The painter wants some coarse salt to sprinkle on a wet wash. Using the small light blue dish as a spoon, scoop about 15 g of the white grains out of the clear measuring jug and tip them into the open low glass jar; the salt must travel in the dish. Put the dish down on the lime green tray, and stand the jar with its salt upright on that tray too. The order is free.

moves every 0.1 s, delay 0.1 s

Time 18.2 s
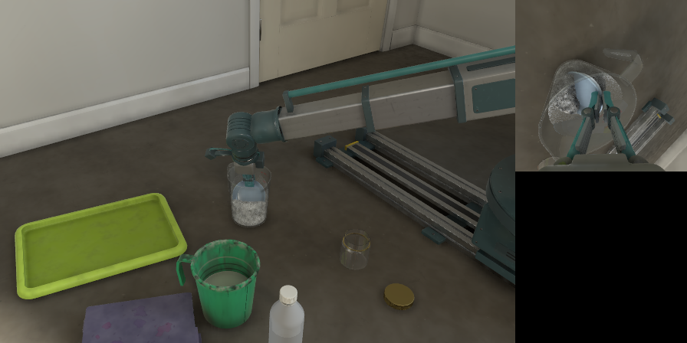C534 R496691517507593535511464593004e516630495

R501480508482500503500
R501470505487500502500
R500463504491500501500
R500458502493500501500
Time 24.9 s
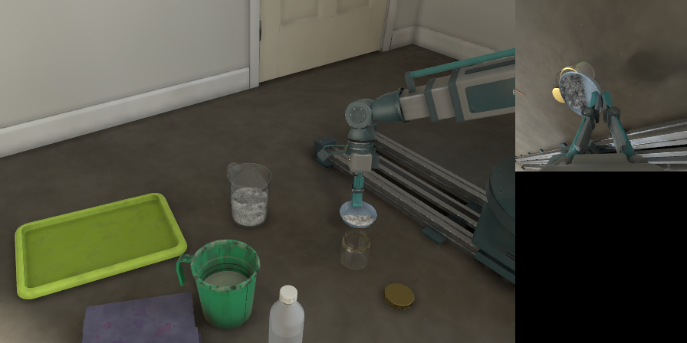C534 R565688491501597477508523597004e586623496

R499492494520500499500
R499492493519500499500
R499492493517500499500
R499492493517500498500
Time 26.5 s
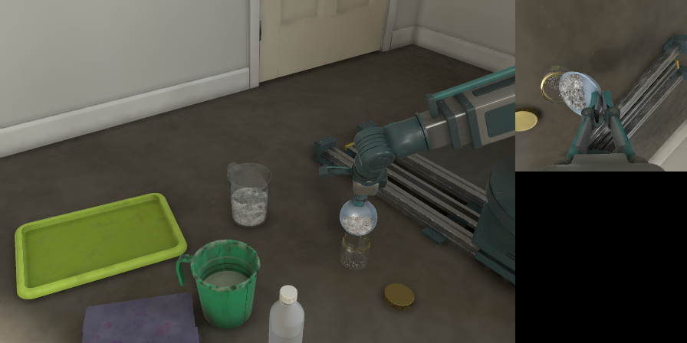C534 R564681482506589545508454589004e584620456

R499498495508500499500
R499498495508500499500
R499498494508500499500
R500498494507500499500
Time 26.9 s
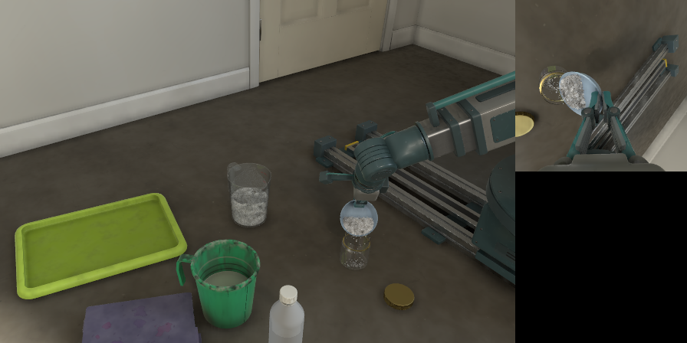C534 R564680480507583555507445583004e583622451

R500498495507500499500
R500499496506500499500
R499499496506500499500
R499499496506500499500
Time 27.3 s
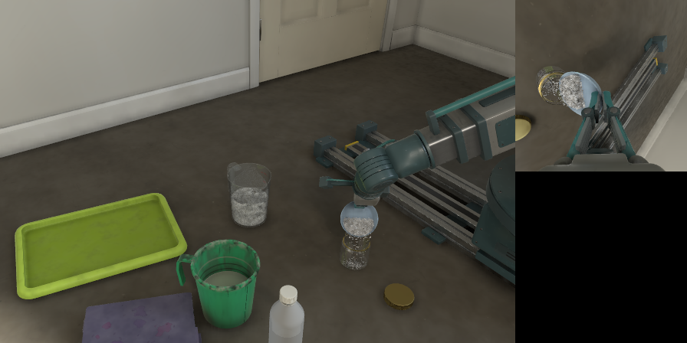C534 R564680478507579560507439579004e582624446

R500499496506500499500
R500499496505500500500
R500499496505500500500
R500498496505500500500
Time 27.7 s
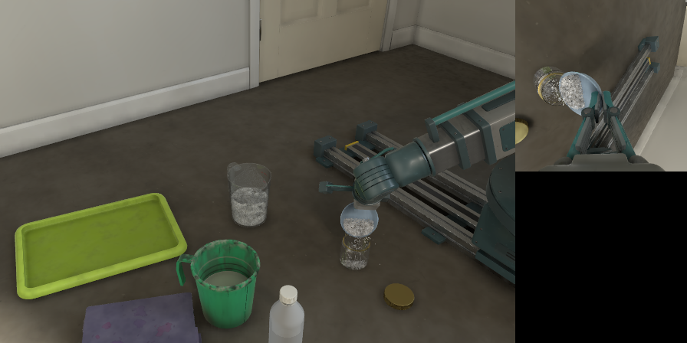C534 R564679477508575566506434575004e582626443

R499498496506500499500
R499499496506500499500
R499499496506500499500
R500499496506500499500
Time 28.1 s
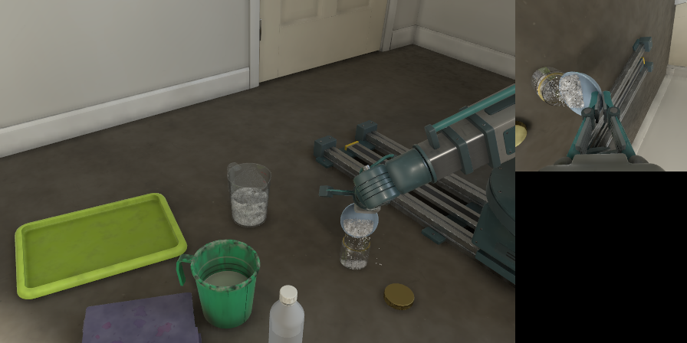C534 R564679476508570571506429570004e581628439

R500499495506500500500
R500499496506500500500
R500500496505500500500
R499500496505500499500
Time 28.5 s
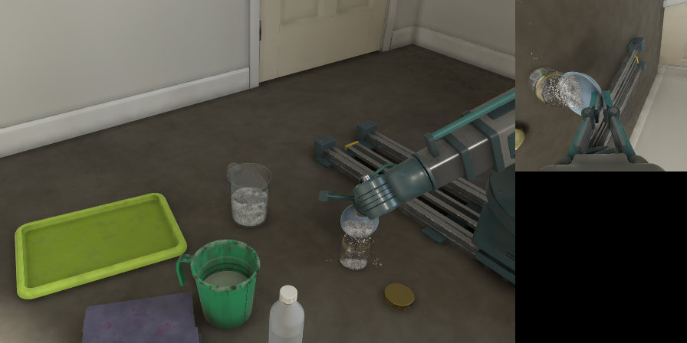C534 R564679474508565576506424565004e581630436

R499499495506501499500
R499499495507500499500
R500499494508500499500
R500499493510500499500
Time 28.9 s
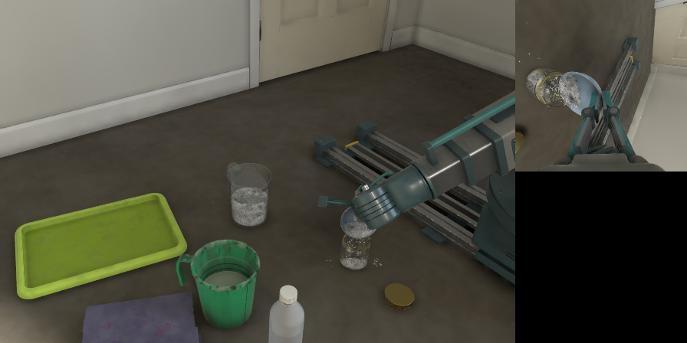C534 R564678472509558581505419558004e580633432

R499499491512500499500
R499499490514500499500
R499499489514500499500
R499500490514500498500
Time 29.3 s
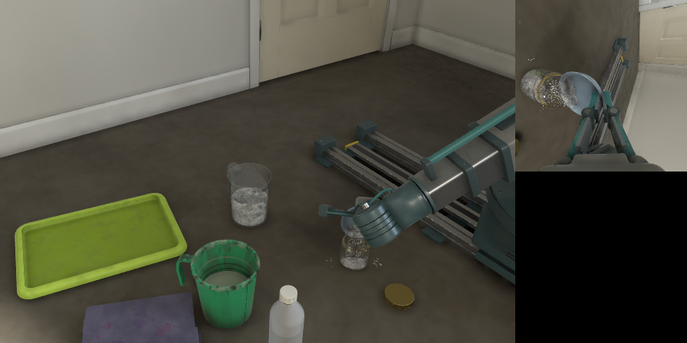C534 R564678470509547588504412547004e579640425

R499500491512501498500
R499501493510501499500
R499500495507500499500
R500500497504500500500
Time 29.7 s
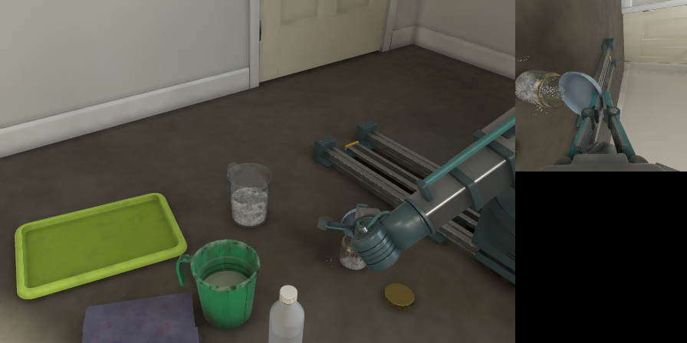C534 R563678466510533594503406533004e577646421

hold
hold
R500500500
hold
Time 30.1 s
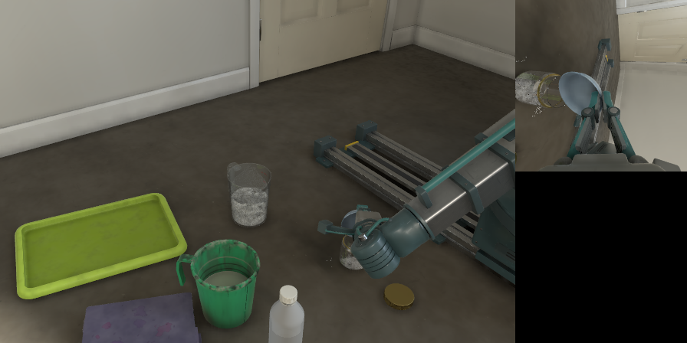C534 R563678466510532594503405532004e577647420

hold
hold
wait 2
R500499500
R501492501497501502500
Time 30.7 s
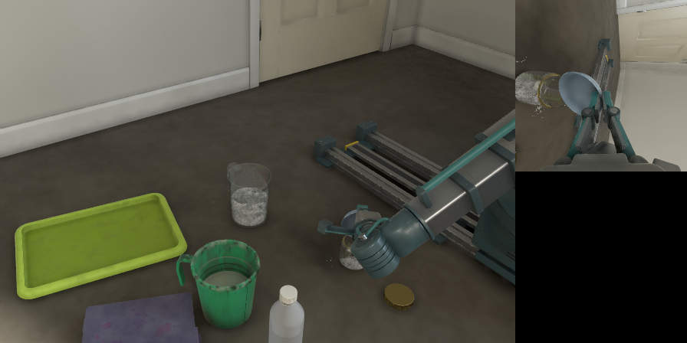C534 R563678466510532594503405532004e577647420

R500483503493503504500
R497474506488505507500
R490469509485507509500
R475471514484507510500
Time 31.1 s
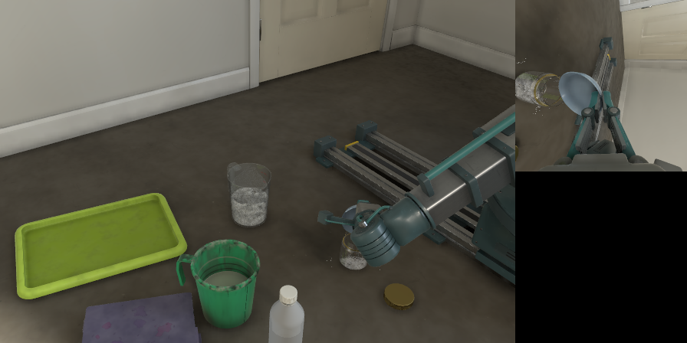C534 R563672467512541590509409540004e576634424

R459476518484507510500
R447481521485507510500
R442484522485507510500
R441485523484507510500
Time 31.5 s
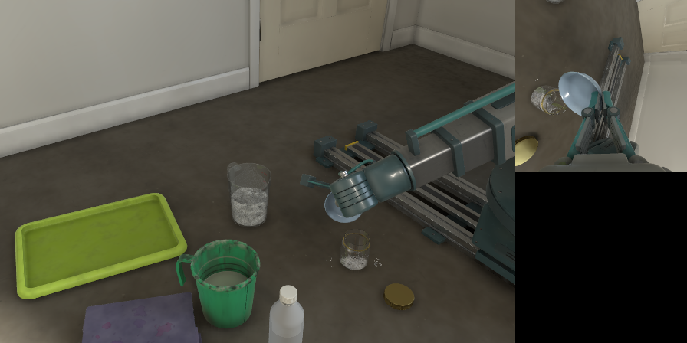C534 R549664473514560579523420556004e561620435

R441486523484506510500
R441487522484506510500
R441490522485506510500
R440493522485507509500
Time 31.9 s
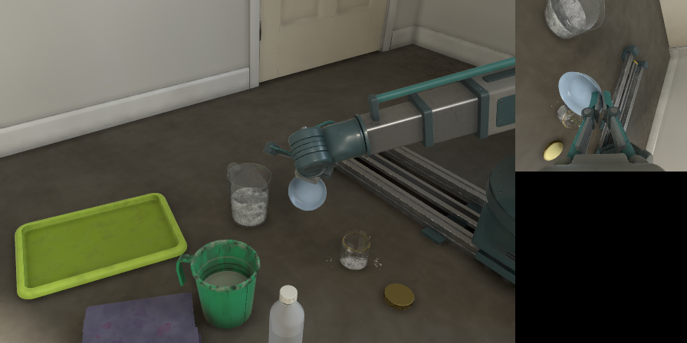C534 R528659481513575565537436568004e543610448

R439497522485507509500
R439500521486506509500
R439502521486506509500
R439503520486506509500
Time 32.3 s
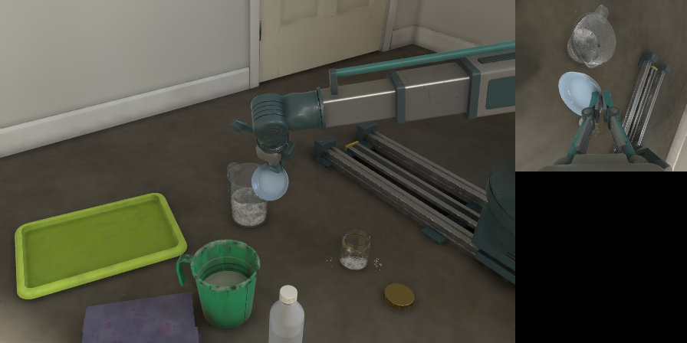C534 R505659488508588547549455575004e525605461

R439504520485506509500
R439505520486506509500
R438504520486506509500
R438504520486506509500
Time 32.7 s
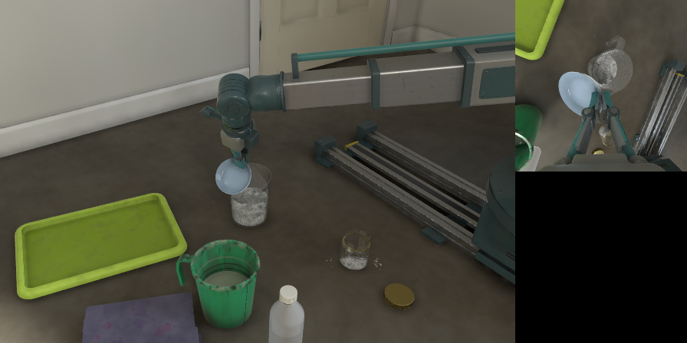C534 R483660495502595531559474577004e507603475

R438504519485506509500
R439505519485506509500
R439505519486507509500
R438505518486507509500
